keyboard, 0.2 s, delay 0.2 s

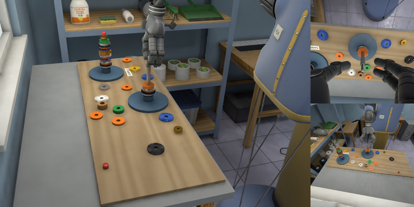R -13 468 1117, -13 99 -4, 29 0 -96, 60, tips 0 -42 168, 15 40 169, -15 41 169. Base. Camera 668, 1 51 86, 100 -2 0

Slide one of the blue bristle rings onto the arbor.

> r3 w43 q3 l1 B 0 0 -0.1
